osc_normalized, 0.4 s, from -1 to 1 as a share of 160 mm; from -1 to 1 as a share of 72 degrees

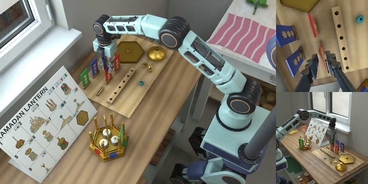R 676 -4 121, 0 1 -100, -100 -2 0, 24. Base. Camera 70 757 1242, 29 -51 -81, -87 -50 1

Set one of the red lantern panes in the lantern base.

[0.001, -0.001, 0.000, 0.000, 0.000, 0.000, 1.00, 0.000, 0.000, 0.000]
